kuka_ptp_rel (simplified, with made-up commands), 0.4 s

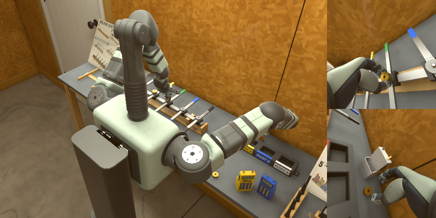R joints 105 17 8 60 -24 -25 -40, 645 -197 64, -6 8 -99, 76 65 1, 35, tips 12 15 104, 20 63 105, 6 63 105, -9 34 55. L joints 133 8 5 119 25 19 26, 496 282 90, -1 0 -100, -86 -51 1, 18, tips 13 -24 104, 21 -56 106, 5 -53 105, -9 -36 47. Torso joints 782. Base. Camera -374 -527 1031, 55 53 -65, 69 -73 -2

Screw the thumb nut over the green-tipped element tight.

R: PTP_REL {A1 -0.07, A2 0.02, A3 0.02, A4 -0.11, A5 -0.02, A6 -0.06, A7 0.01}
R: GRIP(35.0)
L: PTP_REL {A1 2.05, A2 14.69, A3 -11.73, A4 -3.12, A5 -34.36, A6 -6.22, A7 -60.13}
L: GRIP(2.4)
